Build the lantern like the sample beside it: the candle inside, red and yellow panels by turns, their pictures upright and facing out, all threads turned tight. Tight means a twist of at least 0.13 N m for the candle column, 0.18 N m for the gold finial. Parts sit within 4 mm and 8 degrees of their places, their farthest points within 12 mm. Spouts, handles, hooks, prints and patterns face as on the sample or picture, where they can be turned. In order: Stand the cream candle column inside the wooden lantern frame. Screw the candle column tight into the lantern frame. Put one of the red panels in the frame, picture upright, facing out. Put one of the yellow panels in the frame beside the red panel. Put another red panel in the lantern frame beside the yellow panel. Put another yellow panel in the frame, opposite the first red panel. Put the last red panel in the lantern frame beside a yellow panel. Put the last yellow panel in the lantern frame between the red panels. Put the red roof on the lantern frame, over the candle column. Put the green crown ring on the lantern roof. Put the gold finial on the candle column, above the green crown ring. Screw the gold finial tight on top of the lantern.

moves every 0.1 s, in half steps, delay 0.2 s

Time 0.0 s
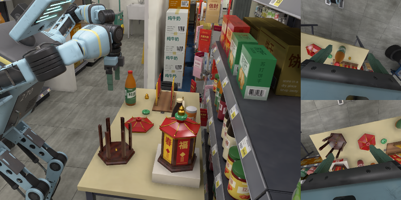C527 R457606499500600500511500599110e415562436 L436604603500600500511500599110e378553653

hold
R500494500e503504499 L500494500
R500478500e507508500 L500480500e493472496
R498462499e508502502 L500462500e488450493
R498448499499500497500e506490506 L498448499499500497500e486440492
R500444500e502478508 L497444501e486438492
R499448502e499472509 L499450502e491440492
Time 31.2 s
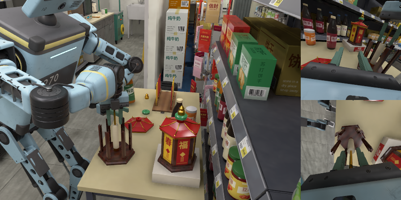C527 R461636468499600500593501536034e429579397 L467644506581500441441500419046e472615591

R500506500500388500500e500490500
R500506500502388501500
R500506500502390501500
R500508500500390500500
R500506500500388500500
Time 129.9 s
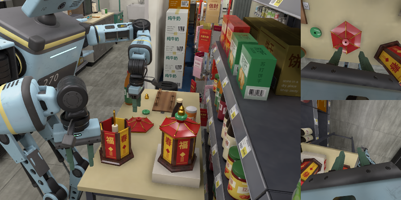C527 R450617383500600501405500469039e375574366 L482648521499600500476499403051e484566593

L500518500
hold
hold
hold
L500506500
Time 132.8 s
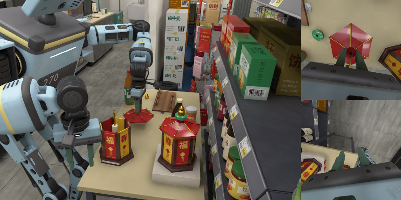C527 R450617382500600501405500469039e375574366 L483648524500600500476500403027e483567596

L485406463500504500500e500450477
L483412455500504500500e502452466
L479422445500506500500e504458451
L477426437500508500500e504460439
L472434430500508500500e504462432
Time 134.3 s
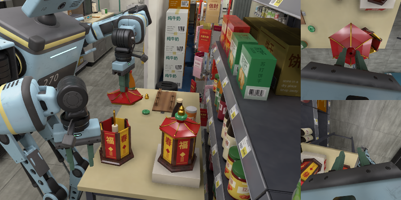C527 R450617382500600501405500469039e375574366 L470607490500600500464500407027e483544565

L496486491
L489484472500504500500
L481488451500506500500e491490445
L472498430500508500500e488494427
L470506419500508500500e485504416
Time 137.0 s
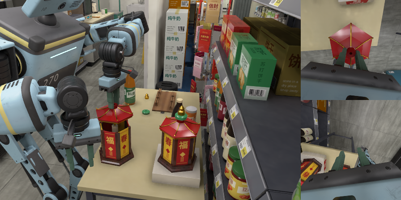C527 R450617382500600501405500469039e375574366 L461615467500600500456500410027e480548541

L500508500
L500510500
L500510500e500500500
L500510500e500500500
L500510500e499502497
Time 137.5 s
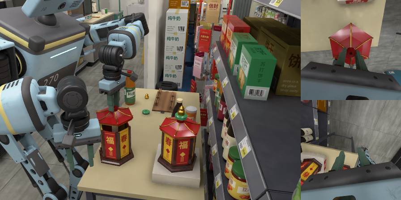C527 R450617382500600501405500469039e375574366 L461618467500600500456500410027e480550540

L500510500
L500508500
L499506502
hold
L500498500
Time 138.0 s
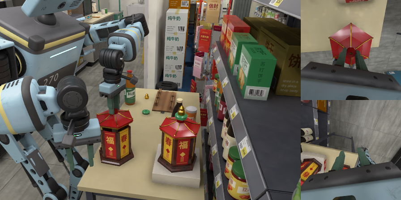C527 R450617382500600501405500469039e375574366 L461621467500600500456500410027e480551540

hold
L500500500
L500506500
L500514500
L500522500
L500528500
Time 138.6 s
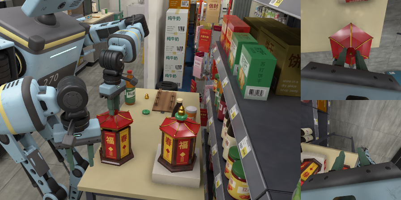C527 R450617382500600501405500469039e375574366 L461622467500600500456500410027e480551540

L500524500
L500516500500502500500
hold
L500502500
hold
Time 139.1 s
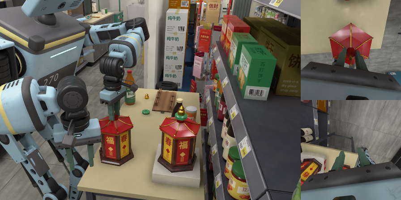C527 R450617382500600501405500469039e375574366 L461628467500600500455500411027e481555539

hold
L500498500
hold
hold
hold
L500500500500500500516
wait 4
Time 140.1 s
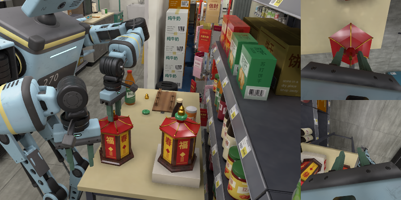C527 R450617382500600501405500469039e375574366 L461628467500600500455500411043e481555539

hold
L500490500500500500524
L500476500
L501454505
L504436516500498500500
L518440548500496500500e507462554
L529462583502496501500e516468586
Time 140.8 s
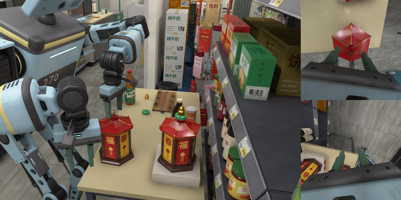C527 R450617382500600501405500469039e375574366 L461621467500600500455500411067e481553540

L537494602500494500500
L538522607500494500500
L536540606500494500500
L536550603502494501500e506524602
L533556600502494501500e499526598
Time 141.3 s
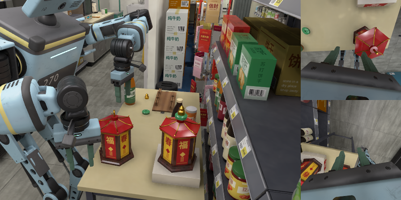C527 R450617382500600501405500469039e375574366 L470617491500600499460499409067e485548562

L534558598e493528596
L534562598500496500500
L535562596501494498500
L534562595501494498500
L531564596502494501500
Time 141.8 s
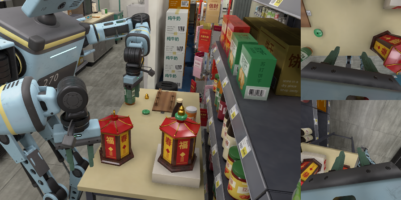C527 R450617382500600501405500469039e375574366 L478633518500600499464499407067e484557589

L532564594e467530578
L533564592500496500500e463526573
L533566592501494498500e461528568
L532568590501494498500e463528557
L526562574500496500500
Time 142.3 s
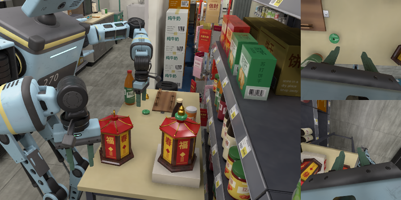C527 R450617382500600501405500469039e375574366 L487650543500600500469500405067e475566611

L521554557
L512542535500498500500
L505528515
L502514501
hold
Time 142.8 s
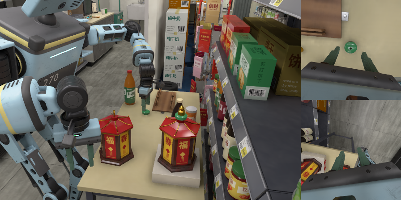C527 R450617382500600501405500469039e375574366 L492665559499600500472500404067e468572622

hold
hold
L500506500
L500516500
L500526500
L500530500
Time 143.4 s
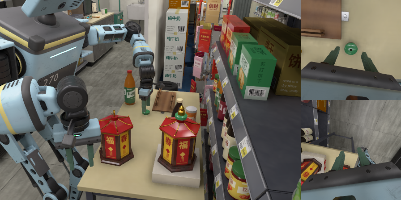C527 R450617382500600501405500469039e375574366 L492667559500600500472500404067e468573621

L497526501e502516497
L500518500e498518499
L500510500e497512501
hold
hold
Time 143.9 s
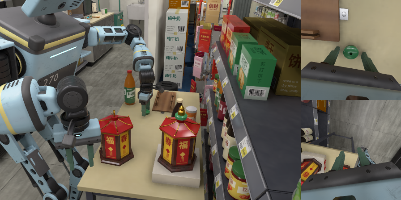C527 R450617382500600501405500469039e375574366 L492673559500600500472500404067e469577620

hold
L500500500501500498460
L500500500500500500460
L500500500500500500460
L500500500500500500460
L500500500500500500490
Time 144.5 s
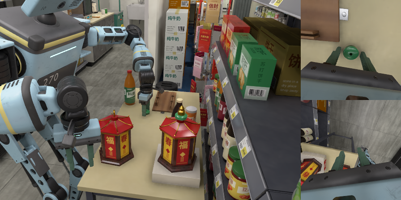C527 R450617382500600501405500469039e375574366 L492673559500600500472500404053e469578620

L500500500500500500490
L500500500500500500490
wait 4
L500488500
L499474495
L491456476
L482444452500502500500
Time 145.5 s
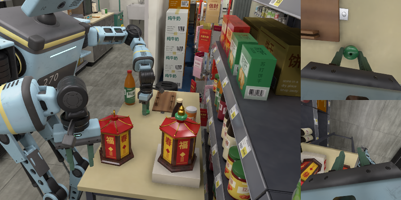C527 R450617382500600501405500469039e375574366 L492673559500600500472500404043e469577620

L474434426500504500500
L469430411502504501500
L467428403502504501500e544472431
L467430400500504500500e544466424
L466432402500504500500e539466416
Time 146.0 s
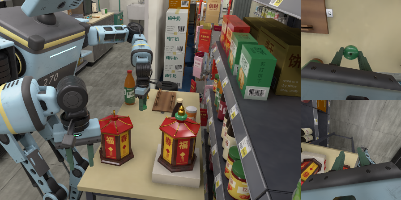C527 R450617382500600501405500469039e375573366 L487657544500600500470500405043e474573614

L464432401499504502500e534466413
L465434399499504502500e529466405
L465436399500504500500e523468400
L466434398500504500500e516466400
L463436398500504500500e509466400
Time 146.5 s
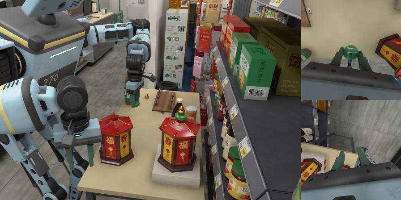C527 R450617382500600501405500469039e375574366 L478639517500600500466500406043e484564591

L463438398500504500500e501466398
L464440397500504500500e494466398
L465444395497504501500e487470398
L464450397498506499500
L466464405
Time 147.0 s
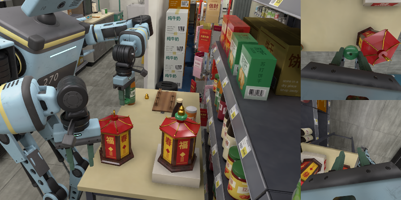C527 R450617382500600501405500469039e375573366 L469622490500600501463501407043e486555563

L471484420500504500500
L483506450
L493518477
hold
L500506500
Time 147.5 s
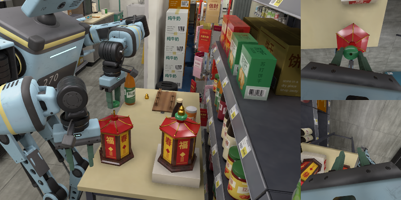C527 R450617382500600501405500469039e375574366 L461615467500600501459501409043e481553540

hold
hold
L502500501
L502502501
L502506501
L500508500
